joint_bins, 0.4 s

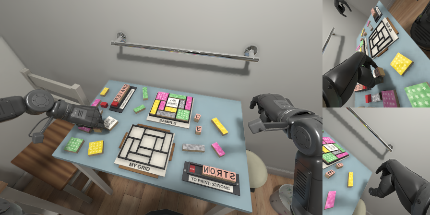R joints 26 16 -10 132 15 -93 12, 480 -178 191, 33 3 -94, 93 18 33, 34, tips 14 13 124, 15 80 125, 7 44 74, -10 40 66, -21 39 60. L joints 28 92 -49 111 120 -37 -88, 373 379 67, 30 6 -95, -20 98 0, 14, tips 15 -26 124, 15 -65 125, 6 -44 67, -9 -40 59, -21 -39 54. Torso joints 261. Base. Camera 102 24 588, 63 19 -75, 27 -96 -2

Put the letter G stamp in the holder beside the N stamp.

128 128 128 128 128 128 128 89 128 128 128 128 128 128 128 128 128 128 128 128 128 128 128 142 100 143 150 84 85 155 0 128 128 128 128 128 128 128 128 126 128 128 127 128 127 127 128 128 128 128
